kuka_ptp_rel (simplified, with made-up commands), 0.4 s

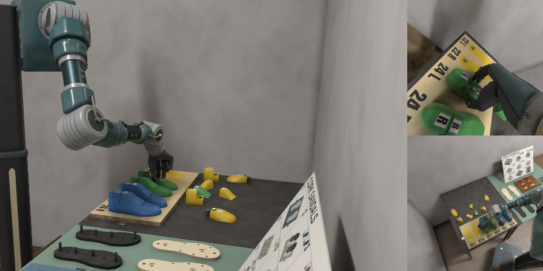R joints -9 39 -28 109 35 -45 -15, 373 -130 40, 3 -4 -100, 71 71 0, 50, tips 14 13 124, 24 77 125, 6 79 125, -10 43 56, -22 42 51. Torso joints 814. Base. Camera -245 -1389 511, 53 82 -21, 85 -53 4

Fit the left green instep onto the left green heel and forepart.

PTP_REL {A1 3.79, A2 4.69, A3 3.19, A4 2.72, A5 6.95, A6 -4.66, A7 1.55}
GRIP(63.6)
SET_thumb({thumb_x 0.4, thumb_y -3.9, thumb_z 0.0})
SET_index({index_x 0.0, index_y 6.8, index_z 0.0})
SET_middle({middle_x 0.0, middle_y 5.8, middle_z 0.0})
SET_ring({ring_x 0.2, ring_y -1.9, ring_z 7.7})
SET_little({little_x 0.3, little_y -2.6, little_z 4.6})
